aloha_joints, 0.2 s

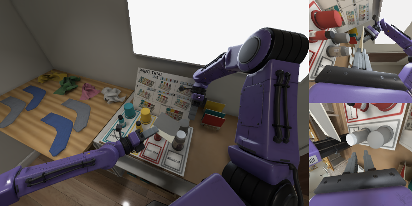R joints 145 27 -21 95 33 -96 132, 380 -397 187, -41 47 -78, 57 -54 -62, 22. L joints 82 26 73 114 -66 14 -151, 384 -181 217, 12 -99 -11, -26 -14 96, 2. Torso joints 765. Base. Camera 122 -39 684, 63 -33 -70, -47 -88 0
[1.438, 0.449, 1.275, 1.995, -1.144, 0.248, -2.634, 0.02, 2.532, 0.466, -0.368, 1.652, 0.576, -1.672, 2.296, 0.23, 0.765, 0.000, 0.000, 0.000]

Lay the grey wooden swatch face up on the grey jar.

[1.389, 0.194, 1.241, 1.786, -1.095, 0.435, -2.628, 0.00, 2.538, 0.382, -0.447, 1.674, 0.441, -1.520, 2.250, 0.23, 0.765, 0.000, 0.000, 0.000]
